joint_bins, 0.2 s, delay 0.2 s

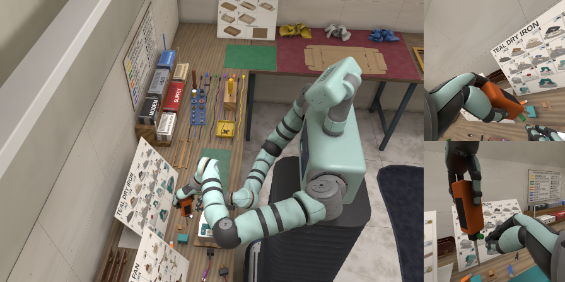R joints 28 -1 -65 85 -20 -92 165, 446 97 209, 68 48 -56, 68 -69 25, 0, tips 12 34 104, 20 41 105, 5 42 105. L joints 75 43 -79 105 83 -112 148, 492 126 290, 1 -3 -100, -86 -52 1, 36, tips 12 -14 105, 20 -63 105, 5 -63 105. Torso joints 400. Base. Camera 283 881 1487, 9 -67 -74, -99 -12 -1

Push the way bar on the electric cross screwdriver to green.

130 126 129 124 128 130 128 1 128 128 128 128 128 128 128 128 128 128 128 128 128 128 128 128 68 128 128 128 128 128 128 128 128 128 128 128 128 128
